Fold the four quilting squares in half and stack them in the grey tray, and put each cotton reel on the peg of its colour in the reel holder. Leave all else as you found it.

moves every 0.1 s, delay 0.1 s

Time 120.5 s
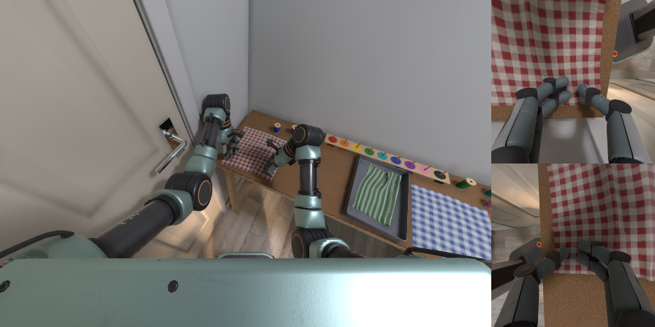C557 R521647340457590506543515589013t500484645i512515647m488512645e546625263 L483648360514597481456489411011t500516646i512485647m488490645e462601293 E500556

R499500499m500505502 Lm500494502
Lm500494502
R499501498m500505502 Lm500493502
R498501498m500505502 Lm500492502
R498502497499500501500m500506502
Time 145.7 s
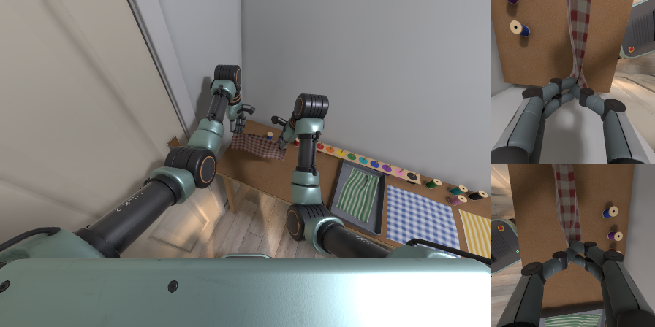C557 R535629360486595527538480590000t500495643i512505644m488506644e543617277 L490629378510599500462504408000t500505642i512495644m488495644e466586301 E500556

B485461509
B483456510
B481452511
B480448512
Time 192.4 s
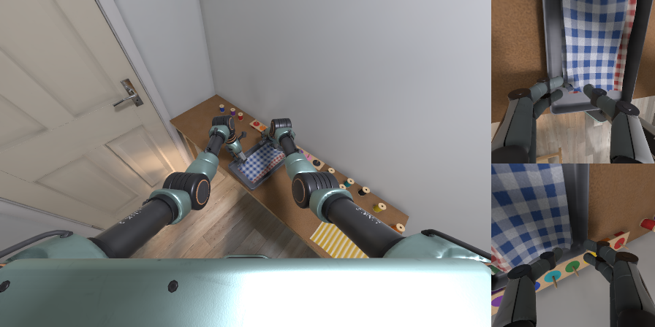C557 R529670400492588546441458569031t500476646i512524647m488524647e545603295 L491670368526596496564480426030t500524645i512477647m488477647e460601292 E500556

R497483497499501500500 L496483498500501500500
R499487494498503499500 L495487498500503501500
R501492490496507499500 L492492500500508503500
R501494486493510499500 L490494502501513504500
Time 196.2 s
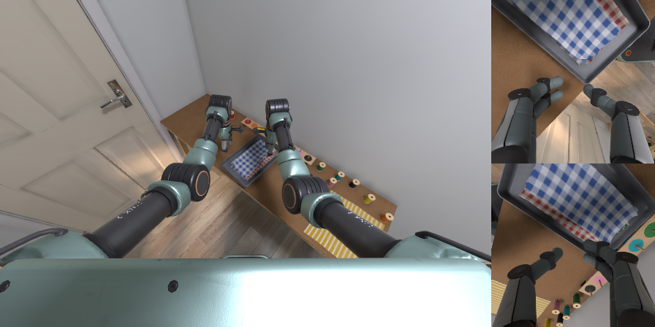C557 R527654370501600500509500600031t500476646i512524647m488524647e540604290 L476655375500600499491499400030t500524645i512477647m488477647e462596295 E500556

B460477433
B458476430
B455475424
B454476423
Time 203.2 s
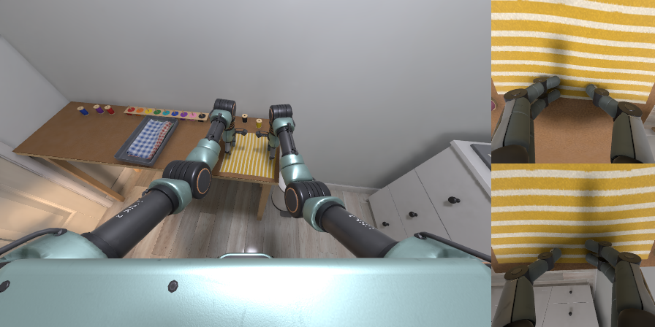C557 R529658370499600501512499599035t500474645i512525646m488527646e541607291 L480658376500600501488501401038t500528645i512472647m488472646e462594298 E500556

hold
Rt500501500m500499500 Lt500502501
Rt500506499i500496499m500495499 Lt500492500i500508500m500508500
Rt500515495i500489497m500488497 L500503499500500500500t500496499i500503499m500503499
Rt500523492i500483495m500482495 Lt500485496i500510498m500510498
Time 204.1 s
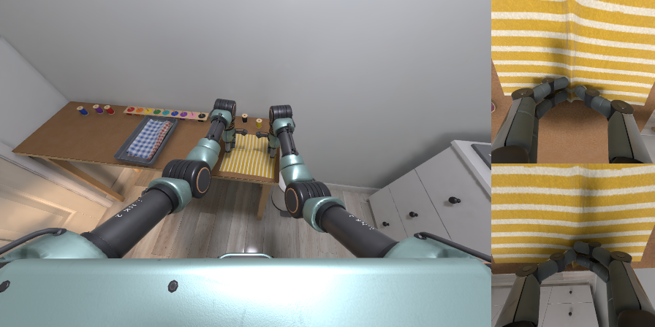C557 R529659369500600501512499599000t500497637i512508641m488510642e541607289 L480659376500600500488500401002t500507639i512488643m488488642e462594298 E500556

R500501498t500494505i500504503m500502503 L500499497t500496501i500506500m500505500
R500502499t500501501i500499500m500497500 L499501498t500498501i500504500m500503500
Rt500503500i500499501m500498501 L499503499t500500502i500503500m500502501
R500504499t500500501i500500501m500500501 Lt500502503i500501501m500501501
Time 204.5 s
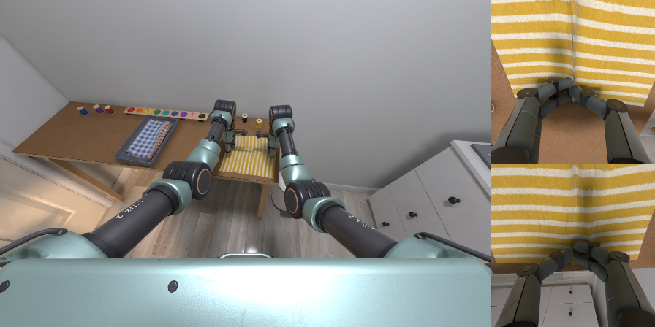C557 R529659369500600501512499599000t500492642i512509643m488510643e540607290 L480659376500600501488501401000t500504639i512491643m488492643e462595298 E500556

Rt500497502i500502502m500502502 Lt500504504i500499502m500499502
Rt500497502i500503502 Lt500505504i500498502m500498502
Rt500496502m500503502
Rt500495502i500504502 Lt500504502m500497502
Rt500500501i500500501m500500501 Lt500499500i500501500m500501500
R500504498t500508497i500494498m500494498 Lt500492496i500507498m500507498
Rt500516492i500488495m500488495 Lt500484492i500513495m500513495
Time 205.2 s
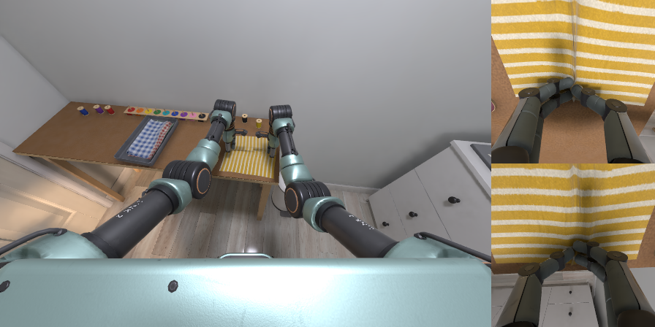C557 R529659370500600501512499599000t500493642i512508644m488509644e540607290 L480659376501600501488501401000t500506642i512492644m488492644e462594298 E500556

Rt500516491i500487494m500487494 L499503498
R500503498m500487495 L499503498t500484492i500513495
Rt500514492i500489495 Lt500484491m500513494
R501503498m500487495 Li500513494
Li500514494
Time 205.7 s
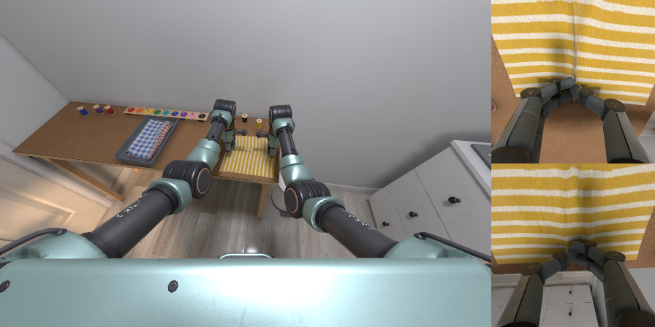C557 R529659370500600501512499599000t500497641i512505643m488508644e540607290 L480659376501600501488501401000t500505642i512494644m488494644e462594298 E500556

R501504498
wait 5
R501501498 L499501498
R501495498e501492501 L499495498e499490502
R501488498e501484501 L499488498e499482502
R501485498i500489496m500487495e501482501 L499484498t500484491m500513494e499480502
R500489498m500486494e501488502 L499488498e499486502
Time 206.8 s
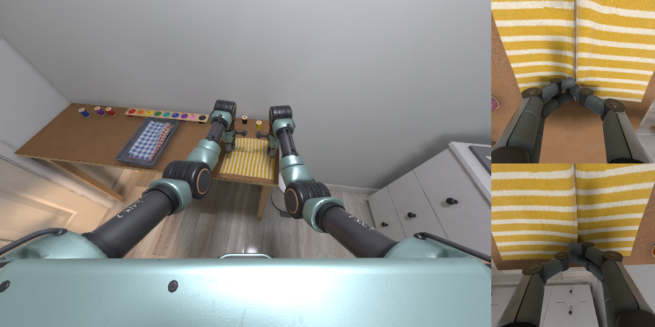C557 R529660369500600501512499599000t500499640i512500641m488507644e540608289 L480660375500600500488500401000t500504642i512495644m488494644e462595297 E500556

Rt500512494i500493497
Lt500484491
Ri500492496
Rt500512493m500485493
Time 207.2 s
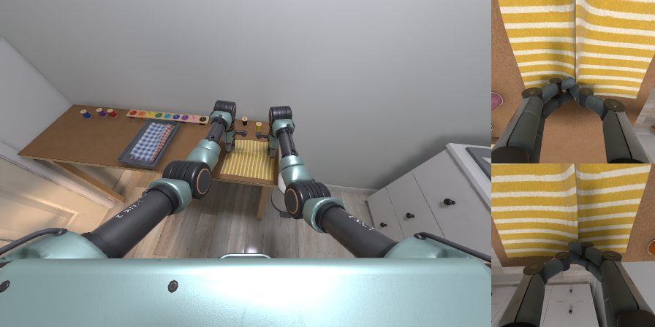C557 R529660369500600501512499599000t500500640i512500642m488507645e541607289 L480660376500600501488501401000t500504642i512495644m488494644e462594297 E500556

Rt500513493i500491496 Lm500514494
R500496498 L500496497
R500490498m500484493e500489502 L500490498e499488502
R500482499i500490495e501480502 L499482498i500513494e499478503
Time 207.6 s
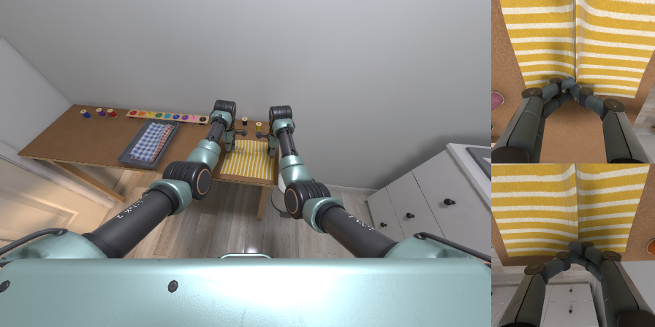C557 R529659369500600501512499599000t500501641i512501643m488507645e540607289 L480659376500600501488501401000t500504642i512495644m488494644e462595297 E500556

R500478499t500513492e501476502 L499477498e499474503
R500480498i500489495m500484492e501478502 L499480498t500483490e499477503
R500485499e501484502 L500486498e499482503
hold
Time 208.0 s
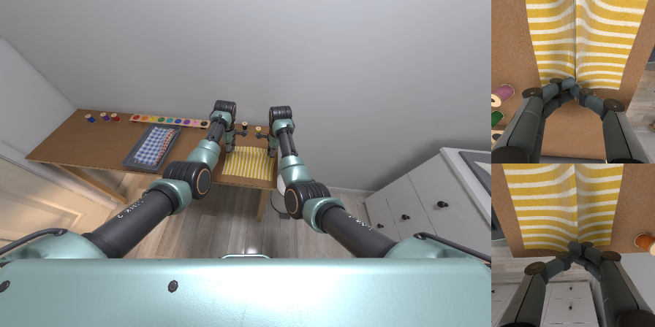C557 R529660369500600501512499599000t500501641i512500643m488506646e540608289 L480660376500600501488501401000t500504643i512495644m488494644e462596297 E500556

Rt500514492m500484492 L499498499
hold
Rm500484492
Ri500489494
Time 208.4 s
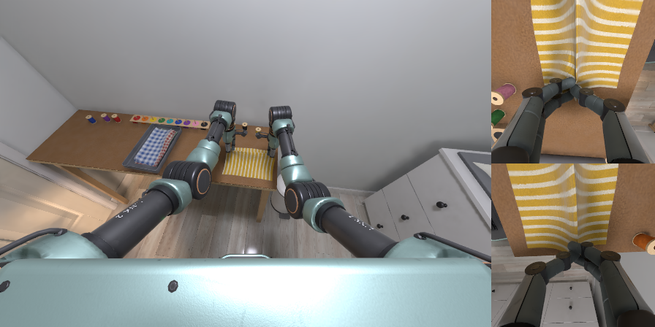C557 R529660369500600501512499599000t500501641i512500644m488506646e540607289 L479660376500600501488501401000t500504643i512495644m488494645e462595297 E500556

Rm500483491
L500499498
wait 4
R501495498500502500500 L499495498500501500500
R501492498500503500500 L499491498
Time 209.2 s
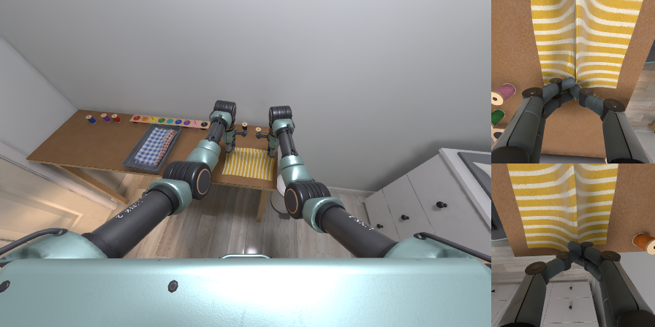C557 R529660369500600501512499599000t500501641i512500643m488506646e540607289 L480660376500600501488501401000t500504643i512495644m488494645e462595297 E500556

R500489499 L500489498500501500500
R500487499 L500488499
R500486499 L499486499
R500485499 L499485499
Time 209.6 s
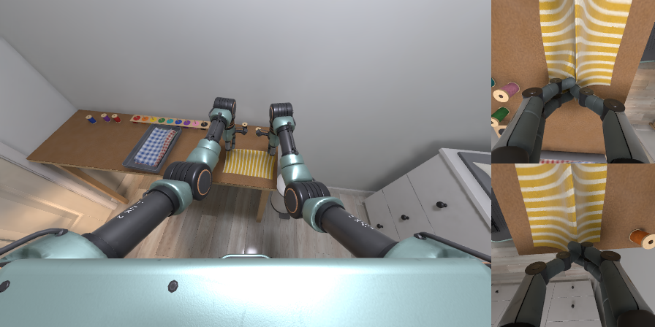C557 R529655369500600501514499599000t500501641i512500643m488506646e540607290 L480655376500600500486501401000t500504643i512495644m488494645e462595297 E500556

R500483499 L500484498
R500482498 L500482498
R500482499 L499482498
R500483499 L499482498
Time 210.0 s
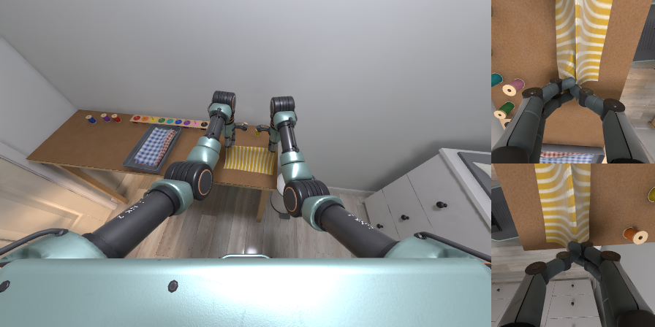C557 R529649369500600501514499599000t500501641i512500644m488506646e539606290 L480649376501600501486501401000t500504643i512495644m488494645e463595297 E500556

R500483499 L500483499
R500483499 L500483499
R500485499 L500484499
R500486498 L500486498
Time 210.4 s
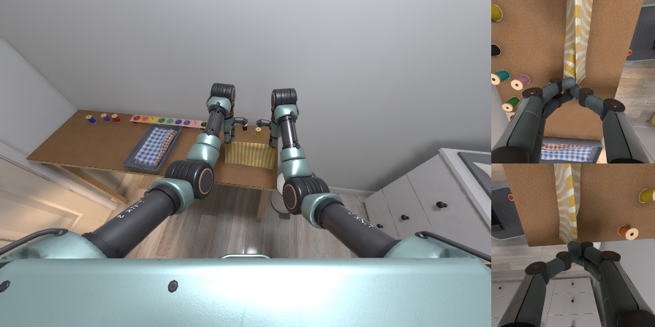C557 R529642369500600501514499599000t500501641i512500643m488506646e539604291 L480642376501600501486501401000t500504643i512495644m488494645e464594297 E500556

R500489498 L500489498
R499491500 L499491499
R497493503502497500500 L496493498500497500500
R495494508504494500500 L493494498501494499500
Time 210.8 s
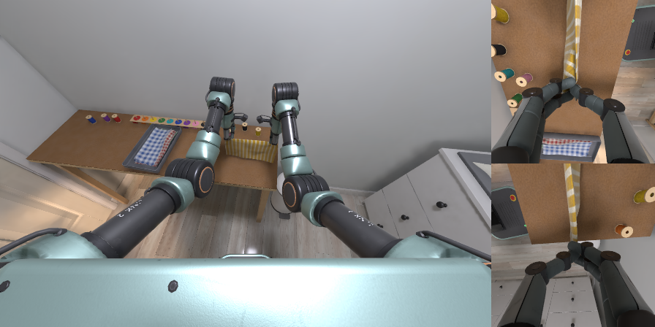C557 R529638369500600501514499599000t500501641i512500644m488506646e538603293 L480637376500600501486501401000t500504643i512495644m488494645e464593298 E500556

R492494513505491500500 L489495497502491499500
R489495515506489500500t500514491 L487496497502489499500
R487496516507488501500 L487496496503488498500
R487496517507488501500 L487496496503488498500
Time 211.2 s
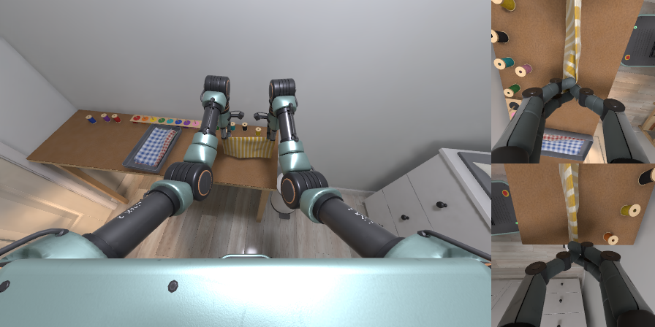C557 R526636374499600507502493600000t500501641i512500644m488506646e537600294 L476636375502600503499503400000t500504643i512495644m488494644e462596296 E500556

R488495516507489501500 L488495496502489499500
R488495514507489501500 L489495496502490499500
R488495513506490501500 L490495496502490499500
R487495513506490502500 L490495496502490500500
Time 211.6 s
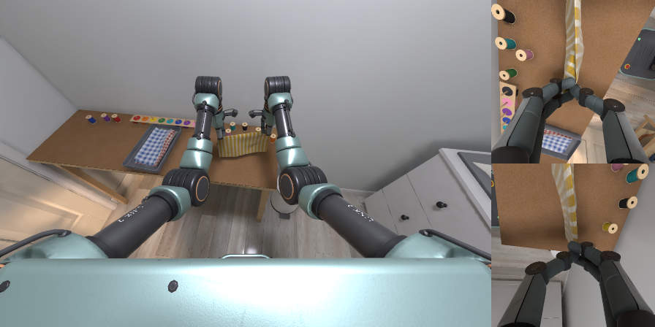C557 R520634382495598517485483597000t500501641i512500643m488505646e536597296 L471634374503600507516507401000t500504642i512495644m488495644e460600294 E500556

R487495512506490502500 L490495496503490500500
R487495511506490502500 L490495495503490500500
R487495510506491502500 L491495495502491500500
R487495510506491502500 L491495496502491499500i500514493
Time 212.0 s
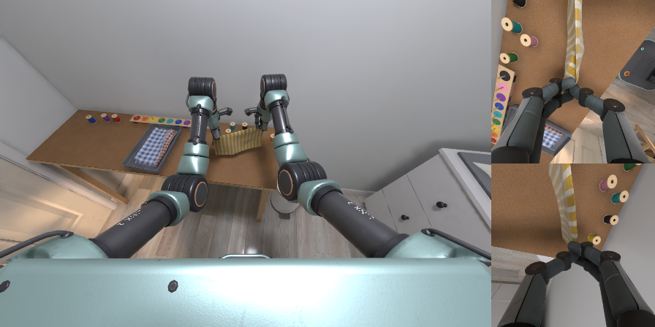C557 R514632388490597524471474592000t500501641i512500643m488505646e535595298 L466632373502599512531510405000t500504642i512495644m488495644e459603291 E500556

R486495510506491502500 L491496495502491499500
R486495510506491502500 L491496495502491500500
R486495509506492502500 L492495496502492500500
R487495508506492502500 L492495496502492500500
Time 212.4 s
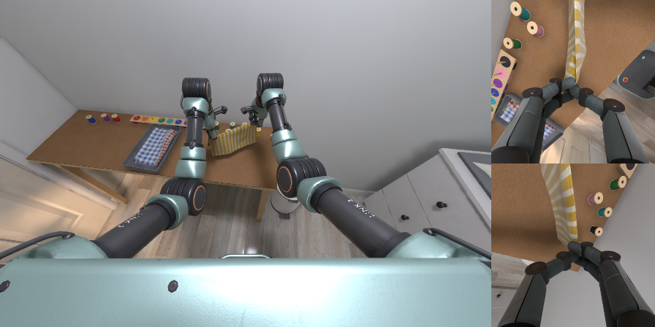C557 R508631393483594530459466585000t500501641i512500643m488505646e534592299 L462631371501599515544513411000t500504642i512495644m488495644e458606290 E500556

R487495507505492503500 L492495495502492501500
R487496506505493503500 L493496495502493501500
R487496506505493502500 L494496495502493500500
R487496506505493502500 L494496495502493500500
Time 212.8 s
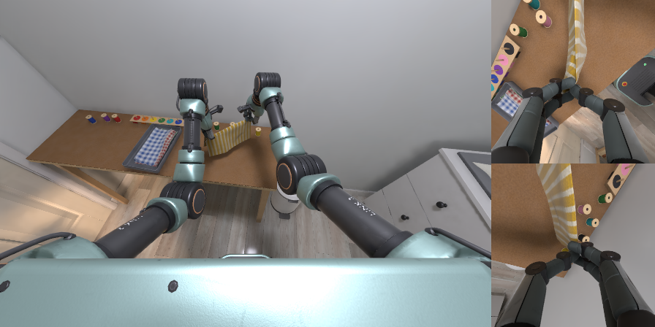C557 R501629397476591535452458577000t500501641i512500643m488504645e533591300 L459629370499598518553516417000t500504642i512495644m488495644e457607288 E500556

R488496505504493503500 L494496496502493500500
R489496504504494503500 L494496496502494501500
R490496504504495502500 L494496496502495501500
R490496503504495502500t500514491 L496497496501495500500
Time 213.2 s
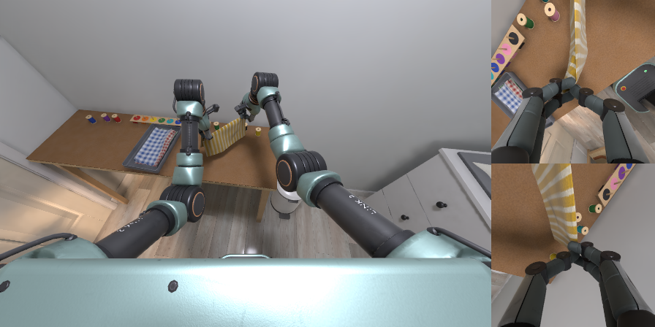C557 R496628400469588537446452569000t500501641i512500644m488504645e533588301 L456628369497598521561518423000t500504642i512495644m488495644e457609286 E500556

R491497502503496502500i500488494 L496497496501495500500
R492497502503496502500 L496497497501496500500
R492497502503496502500 L496497497501496501500
R494497502503497501500 L497497497501496501500
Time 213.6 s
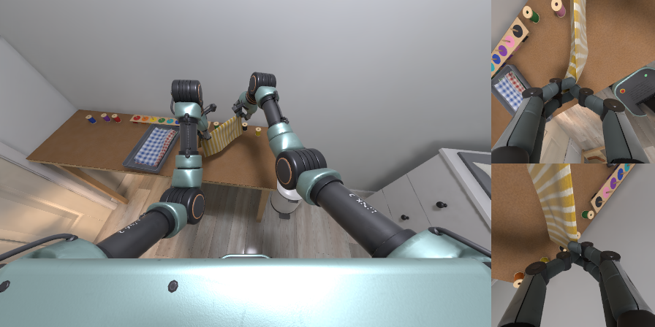C557 R491627402464585539443447562000t500501641i512500644m488504645e533587302 L454627368495597522567520428000t500504642i512495644m488495644e456610285 E500556

R495498501502498501500 L498498497501497500500
R496498500501498501500 L498498498501498500500
hold
R500498499
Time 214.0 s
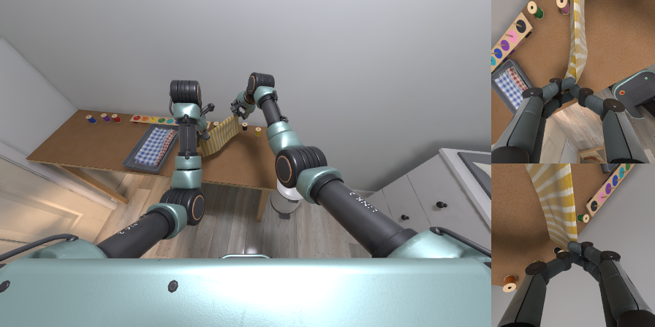C557 R488627403461583540441444559000t500501641i512500644m488504645e532585302 L453626367494597523570521432000t500504642i512495644m488495644e457610285 E500556

hold
hold
hold
hold
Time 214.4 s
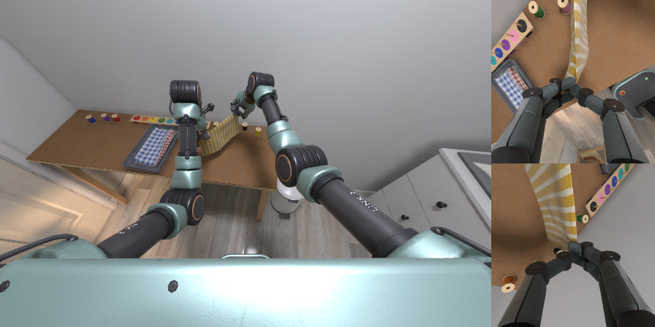C557 R488626403461583540441444558000t500501641i512500644m488504645e532585303 L453626367493597523570521432000t500504642i512495644m488495644e457610285 E500556

hold
hold
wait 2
B502500502
B508502510
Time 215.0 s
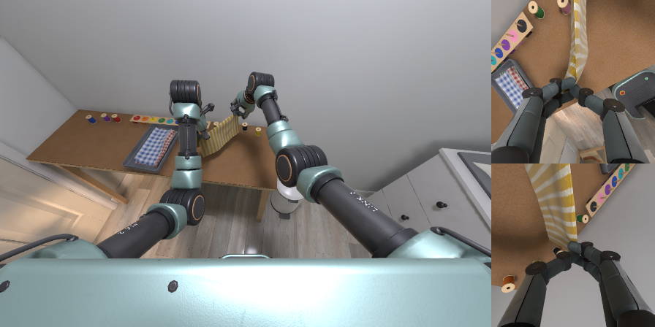C557 R488626403461583540441444558000t500501641i512500644m488504645e532585303 L453626367493597523570521432000t500504642i512495644m488495644e457610285 E500556

B517505524
B527508538
Rm500485492 B536510550
B543512559
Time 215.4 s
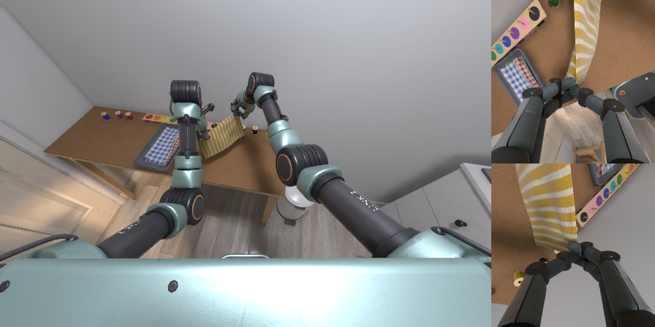C557 R488626404461583540441444558000t500501641i512500644m488504645e534585302 L453626368493597524570522432000t500504642i512495645m488495644e457610285 E500556

B548514567
Rt500514492 B551516572
B551516573
R499497497 B480496473
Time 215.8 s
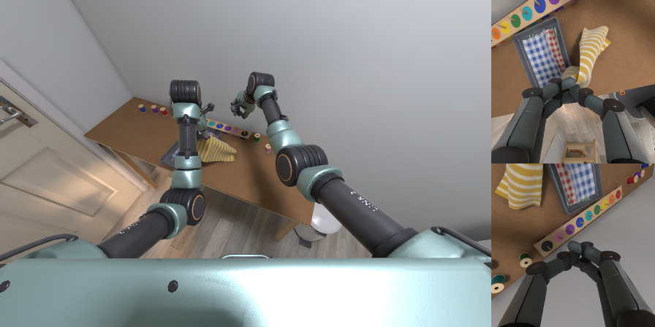C557 R488627403461583540441444559000t500502641i512501644m488498642e535585298 L453626367493597523570521432000t500504642i512495645m488495644e458610283 E500556

Rt500514491
Ri500487493
hold
R506476494i500488494
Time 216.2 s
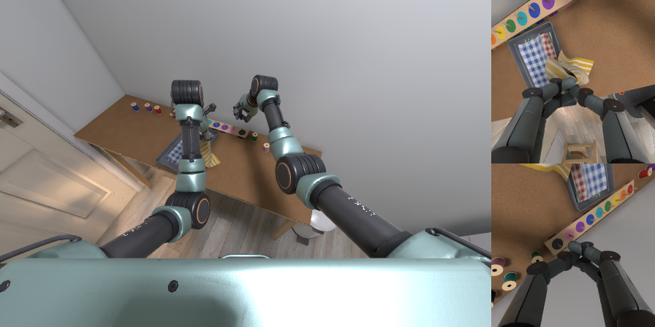C557 R492631397462585536440447561000t500503641i512501644m488498642e532590300 L456624363493597524570522432000t500504642i512495645m488495644e460611282 E500556

Rt500513491m500492496
hold
R491511516i500489494
R508497498t500512490
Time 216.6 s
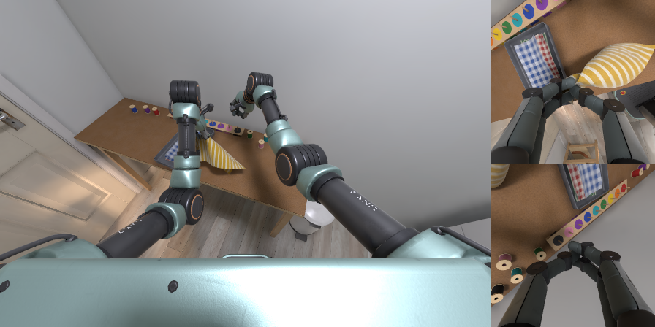C557 R489628402462584539440445559000t500503641i512501644m488498643e536584300 L453628367494597522570520432000t500504642i512495644m488495644e459610283 E500556

Rm500493495
R505493489t500511490i500490494 L505494491 B498499500
Rt500511491m500494496
Ri500491495
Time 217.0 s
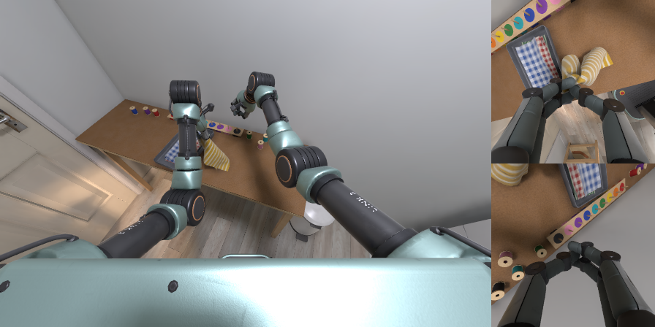C557 R487625403461583540441444558000t500502640i512501643m488498642e530586304 L452626367493597524570522432000t500504642i512495644m488495644e455611286 E500556

Rt500511492m500495498
Rt500510492i500492496
Rt500507493i500494497m500498499
Rt500502497i500499500m500503501
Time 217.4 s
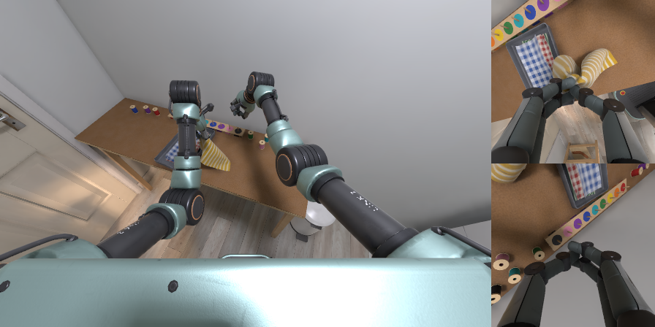C557 R488627403461583540441444559000t500501640i512501643m488498642e533584302 L452627367493597523570521432000t500504642i512495644m488495644e456610284 E500556

Rt500496501i500504503m500508504
Rt500492503i500508505m500512506
Rt500492503
hold
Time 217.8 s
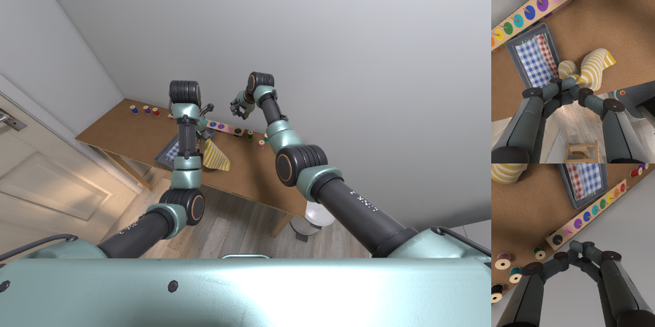C557 R488626403461583540441444558000t500499639i512505646m488500643e533585303 L452627367493597523570521432000t500504642i512495644m488495644e456611285 E500556

hold
Rt500500501i500498499m500501500
R500499498t500511496i500490495m500491496
Rt500495502i500499500m500498500
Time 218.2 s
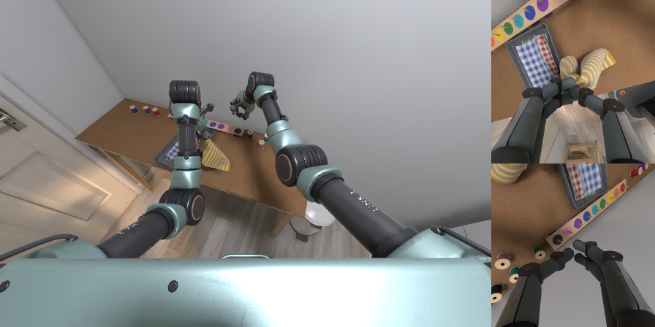C557 R488626403461583540441444558000t500494642i512507647m488508647e532585303 L452627367493597523570521432000t500504642i512495644m488495644e456611285 E500556

Rt500494503m500500501
Rt500494503
Rt500498502i500501500m500500501
Rt500500501i500499500m500499500
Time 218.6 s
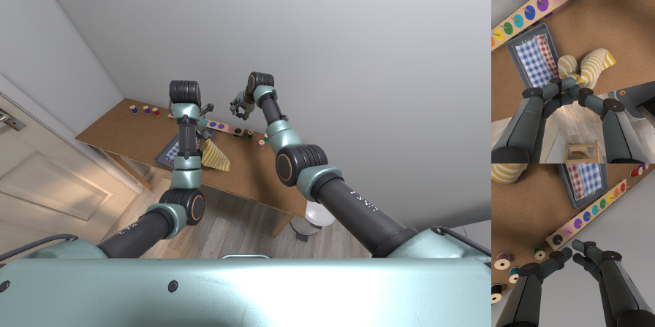C557 R488626403461583540441444558000t500490644i512506648m488507647e532584303 L452627367493597523570521432000t500504642i512495644m488495644e456611285 E500556

Rt500501501
Rt500502500m500499499
Rt500503500i500499499m500499499
Rt500502499i500496498m500496498
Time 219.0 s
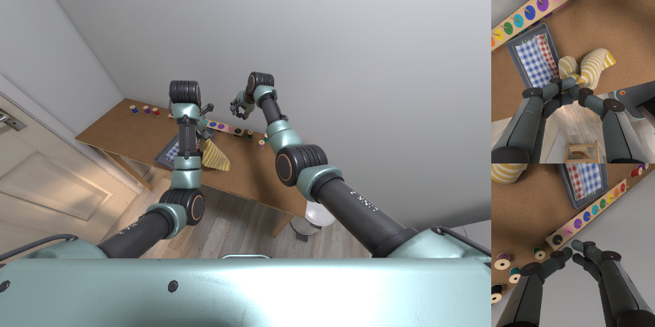C557 R488626403461583540441444558000t500491645i512506648m488505647e532585303 L452627367493597523570521432000t500504642i512495644m488495644e456611285 E500556

Rt500510495i500489495m500490496
R501499497t500513493i500488494m500488494 L501498499
R504498495499501500500t500503497i500499498m500499498 L501494499501501500500
R508498493497502499500t500487501i500513500m500513500 L501490498503502500500
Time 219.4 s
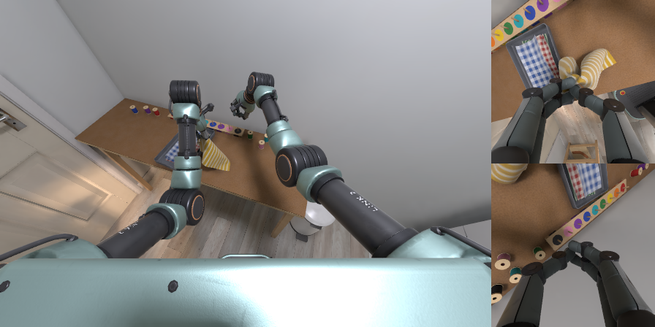C557 R488626403461583540441444559000t500495643i512501645m488501645e532585303 L453626367493597523570521432000t500504642i512495644m488495644e456610285 E500556

R511498491496503499500t500481502i500520501m500520501 L501486498505503500500
R513499489495504499500t500480503i500521502m500521502 L502484498505504500500
R515499487494504498500t500486501i500517501m500517501 L503481498506505499500
R517499485494505498500 L504480498507505499500
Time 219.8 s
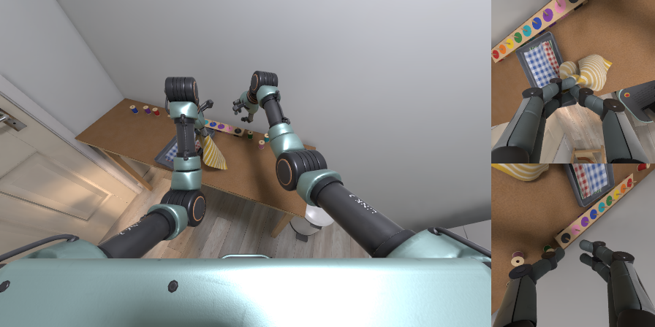C557 R493626399465586536443449565027t500476645i512520646m488520646e533588301 L453620367495595530566526430000t500504642i512495644m488495644e457611284 E500556

R519499484493506498500i500505500m500505500 L504480498507505499500
R520499483493507497500t500499500 L505482498507506499500
R522498483493508496500 L506487498505508498500
R523499482493508496500 L506491498504509497500
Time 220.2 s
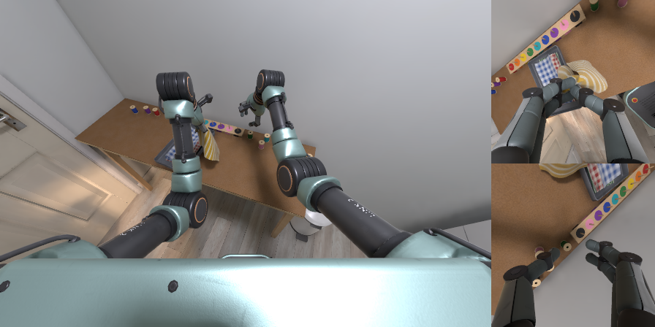C557 R502626393471591531448458575039t500471645i512527646m488527646e534592299 L455613367500592540560532427000t500504642i512495644m488495644e458611283 E500556

R525499482493509495500 L507493498503511497500
R525499482494510495500 L509495498502512498500
R526500482494510494500 L511496499502512497500
R528500482494510494500 L512496499502513497500
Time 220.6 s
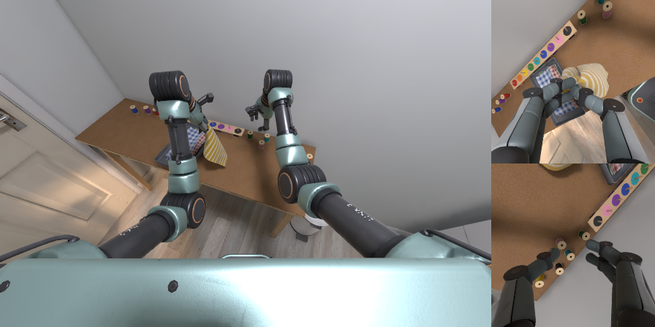C557 R513626385482595525457469585039t500471645i512527646m488527646e535597296 L459610367510590543549533419000t500504642i512496644m488495645e457612283 E500556

R528500482496510496500 L513496499502513497500
R527500483498510497500 L515497500501512497500m500514493
R527502483498510497500 L516497500501512497500
R526503483499510498500 L517497499501513497500
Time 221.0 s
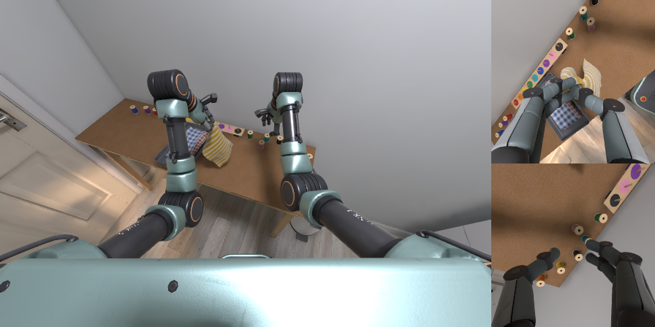C557 R527627377492597522471477593039t500471645i512527646m488527646e538604292 L466609367524588541532533411000t500504642i512496644m488495645e455611284 E500556

R525504484499510498500 L518498499500512497500
R525504485499509498500 L518498500500511497500
R525505486499509498500 L518498500500511498500
R522505487500509498500 L518498500500510498500
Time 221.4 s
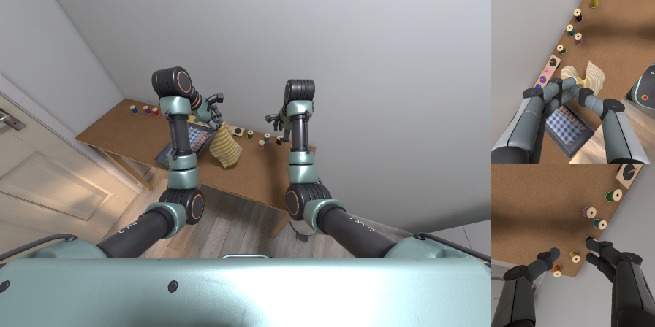C557 R537629372497597522482478596039t500471645i512527646m488527646e541608288 L473609367533587537519532407000t500504642i512496644m488495645e456610286 E500556

R521504488500508498500 L517498500500509498500
R518504489499507498500 L516499500500508498500
R516504490499506498500 L514498499500508498500
R514503492500505499500 L512498499501507499500
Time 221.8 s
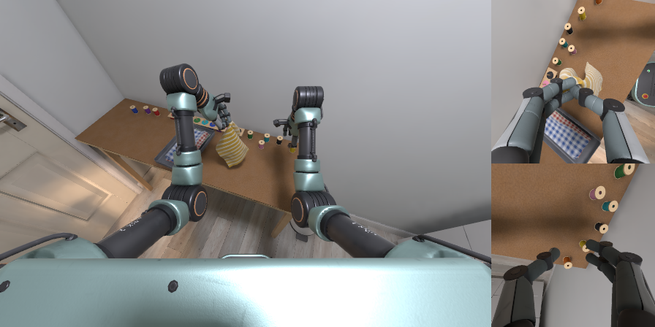C557 R545632367502598521493479597039t500471645i512527646m488527646e545612285 L481608368540586532507531405000t500504642i512496644m488495645e458608287 E500556

R511502493500504499500 L510499500501505499500
R508502495500503499500 L508500499500503499500
R504500497 L504499499500502499500
R501499498500501500500
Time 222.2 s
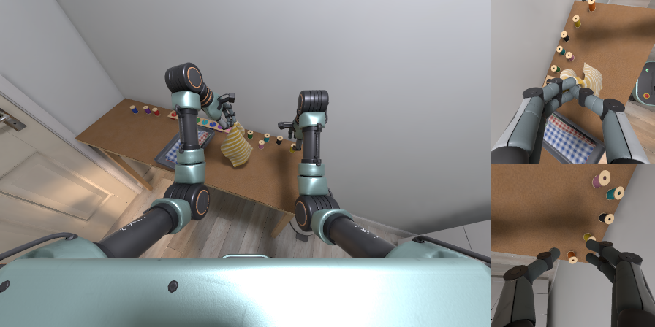C557 R550633365504598521499479598039t500471645i512527646m488527646e548615283 L485608368544585529501532405000t500504642i512496644m488495645e460607288 E500556

hold
hold
hold
hold
